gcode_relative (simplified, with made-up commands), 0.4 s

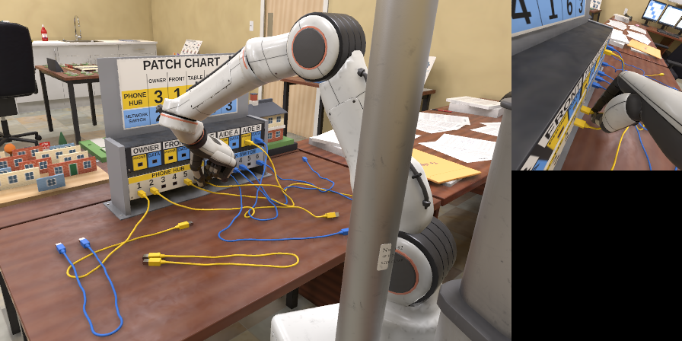R 680 233 64, 33 16 -93, 40 -92 -1, 0, tips 17 58 175, 24 72 178, 9 64 90, -14 60 80, -31 59 73. Base. Camera -389 388 508, 90 -26 -36, -27 -96 2

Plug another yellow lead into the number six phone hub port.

G91 G1 X-1.4 Y1.0 Z12.1 A0.0 B0.0 C0.0 S28.5
M100 (thumb) -2.2 -47.6 11.9
M100 (index) -7.5 53.7 12.3
M100 (middle) 0.0 0.1 9.4
M100 (ring) 0.1 -2.9 11.6
M100 (little) -0.2 -1.4 6.0
M100 (base) 0.9 0.6 0.1
